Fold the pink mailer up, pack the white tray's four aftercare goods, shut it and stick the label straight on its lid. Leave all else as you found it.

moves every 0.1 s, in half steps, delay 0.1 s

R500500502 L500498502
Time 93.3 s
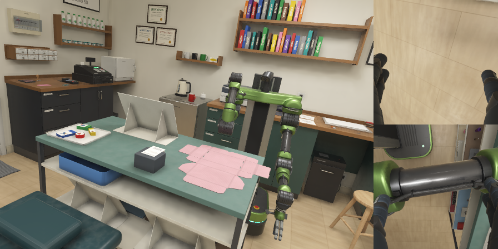C517 R596585676500600500469500405127t500425646i512574647m488574647e583610631 L663737533485588454527548583126t500575645i512426647m488426647e693666625

R500498502 L500496502
R500492502e500498500 L500492502e498490496
R502484502e500488500 L500484502e498482496
R502476502e500480500 L502476502e498472496
R502468502e500474500 L502466502e500464496
R500460502e500466500 L502458502e500456496
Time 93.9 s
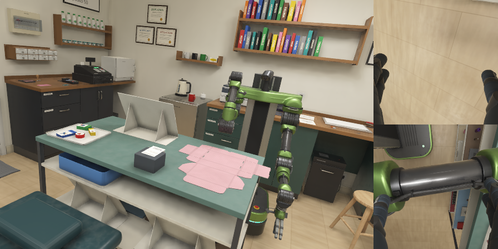C517 R596583676500600500469500405127t500425646i512574647m488574647e583608631 L663734533485588455527548583126t500575645i512426647m488426647e693664625

R500452502e500458500 L500450502e498448496
R500444504e500448500 L500444502e498444496
R500438504e500442500 L500436502e498442498
R502432504e500436500 L500432500e500442498
R502434502e500440500 L500432500e500444498
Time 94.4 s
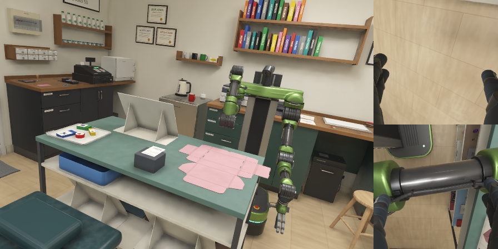C517 R596572676500600500469500405127t500425646i512574647m488574647e583598631 L663724533485588455527548583126t500575645i512426647m488426647e693655625

R502442502e500448500 L500442502e498444496
R500444502e500450500 L500442502e498444498
R500448502e500454502 L502448502e498442496
R500446502e500452500 L502444502e498442496
R500446502e500450500 L502444502e498442496
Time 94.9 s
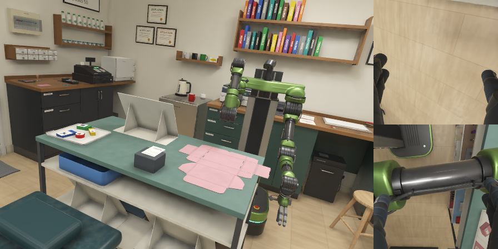C517 R596560676500600500469500405127t500425646i512574647m488574647e583585631 L663712533485588455527548583126t500575645i512426647m488426647e693644625

R500446502e500452500 L500444502e498442496
R502444502e500450500 L500444502e498442496
R502446502e500450500 L500444502e498442496
R502446502e500452500 L500444502e498442496
R500444504e500448500 L500442502e498442496
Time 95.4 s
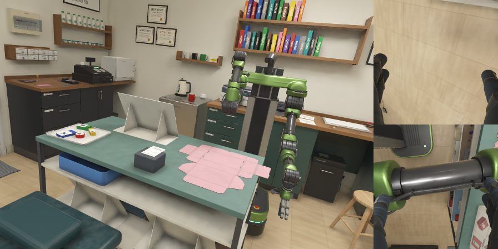C517 R596549675500600500469500405127t500425646i512574647m488574647e583574631 L663701533485588455527548583126t500575645i512426647m488426647e693633625

R500444504e498448500 L500444502e498442496
R500444504e500450500 L500444502e498442496
R500446502e500452500 L502446502e498442496
R502448502e500452500 L502444502e498442496
R502448502e500452500 L502446502e498442496
